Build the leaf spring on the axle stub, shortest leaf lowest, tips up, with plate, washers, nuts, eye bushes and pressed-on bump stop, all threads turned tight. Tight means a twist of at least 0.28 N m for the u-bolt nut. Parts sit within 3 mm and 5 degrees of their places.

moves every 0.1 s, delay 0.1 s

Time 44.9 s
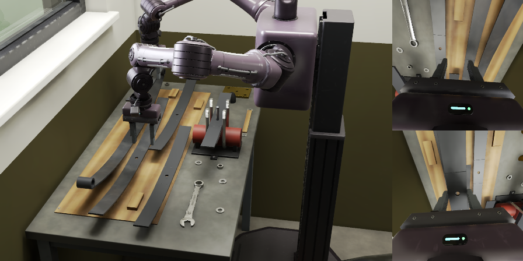C528 R458706727500600501598500481045e523618760 L458715619500600500402500518050e501622562

R541494461e505493501
R541494460e502494498
R540494460e502487492
R540493461e500487489
R541494461e497491489
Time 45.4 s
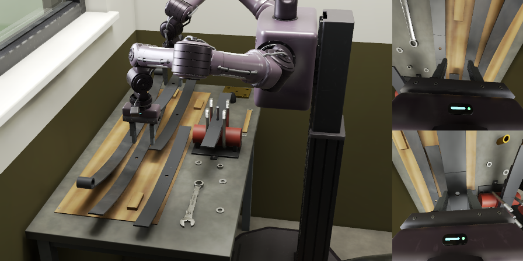C528 R480704707500600501598500481045e527612760 L458715619500600500402500518050e501622562

R541494460e493495487 L502499500
R540494461e491495485
R540494461e489495481
R540494460e488495478
R540494461e487496475
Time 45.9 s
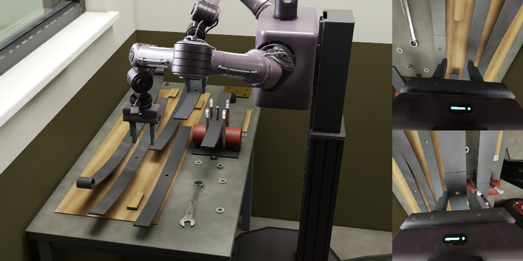C528 R502702687500600501598500481045e524608753 L459715619500600500402500518050e501622562

R538495464e488496473
R529499473e489499477
R519503482e491502484
R510503491e495503492
Re499501498
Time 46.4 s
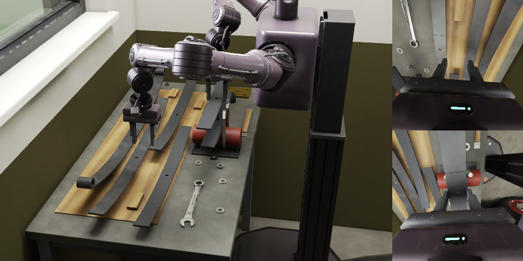C528 R518703671500600501598500482045e518607740 L459715618500600501402500518050e501622562

hold
hold
hold
hold
R500496500
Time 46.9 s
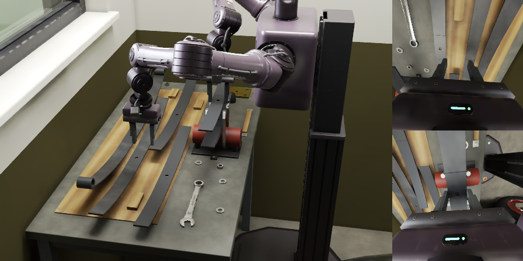C528 R519703670501600500598500482045e517607739 L459715619500600501402500518050e501622562

R500496501
hold
hold
hold
R501503500
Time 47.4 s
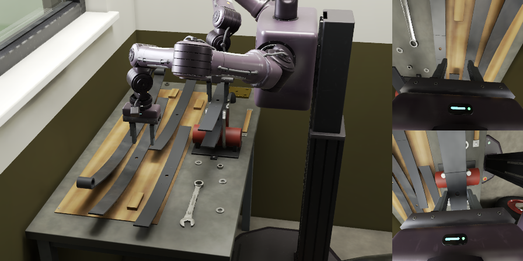C528 R519703670501600500598499482045e517607740 L459715619500600501402500518050e501622562

R501509500
R502512501
R502510501
R502505500
hold
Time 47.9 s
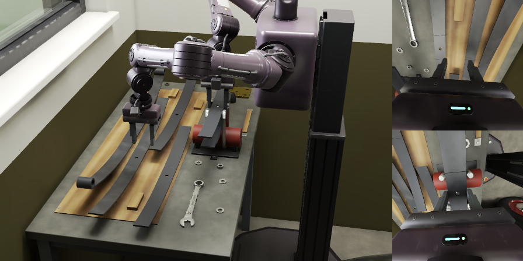C528 R519710670501600500598499482045e515610738 L459715619500600501402500518050e501622562

hold
R501496501
hold
hold
R501496501
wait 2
R501507501
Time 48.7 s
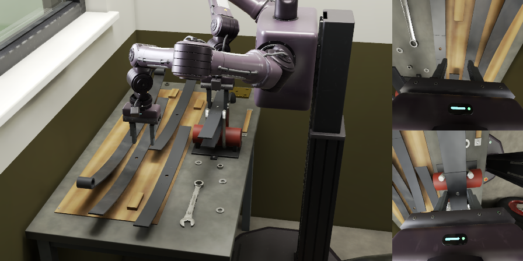C528 R518710670501600500598499482045e515611738 L459715619500600501402500518050e501622562

R501516501e494509495
R501519501e493509494
R501515501e494509495
R501511501e496507495
R501509502500500500511e498504497
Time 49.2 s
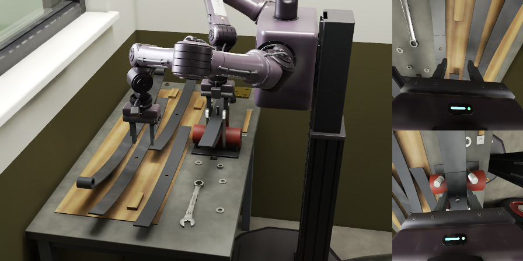C528 R518718670501600500598499482045e511615735 L459715619500600501402500518050e501622562

R501504501e499502499
hold
hold
hold
hold
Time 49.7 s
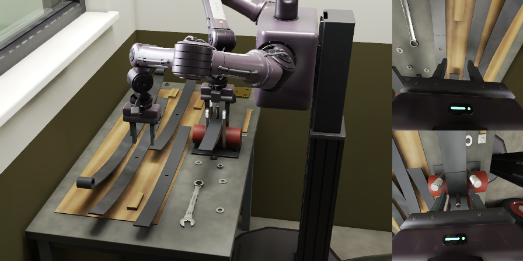C528 R518721670501600500598499482056e511616735 L459715619500600501402500518050e501622562

hold
hold
hold
R501486501 L511509498
R501471501 L522519496
R500460503 L531526494
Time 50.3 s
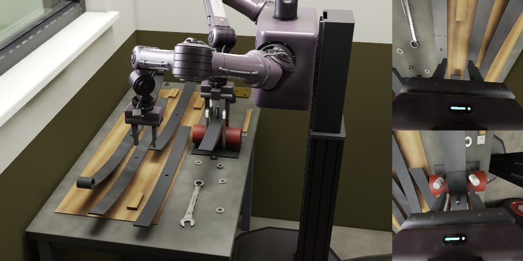C528 R518717670501600500598499482056e511615735 L462718618500600500402500518050e501623561

R498456509500500500497 L535529494
R489469525e524486530 L531525495
R480486540 L522518497
R475499547 L512509500
R474506547500500501497
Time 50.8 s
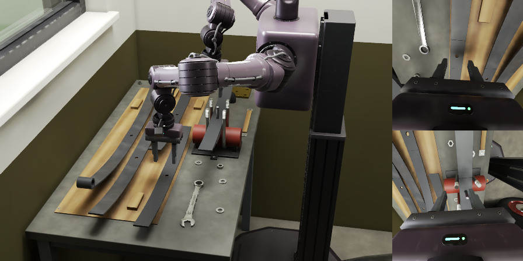C528 R512702682501600500598499482053e523608750 L476731616500600501402500518050e504630555

R474513544 L501499500
R475519541e510512520
R475523539 L501499499
R475526538
R475527538
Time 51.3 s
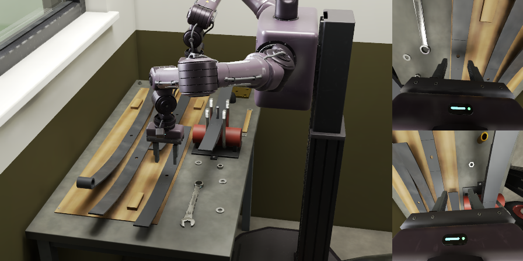C528 R496712705500600500598499482050e530614765 L476731615500600501402500518050e504631554

R474527537
R475526536
R477524534
R481519526e497518505
R487513519
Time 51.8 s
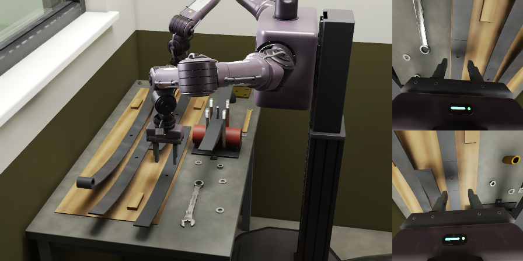C528 R482726724500600500598499482050e530623770 L476731616500600500402500518050e504631554

R494507510
hold
hold
hold
hold
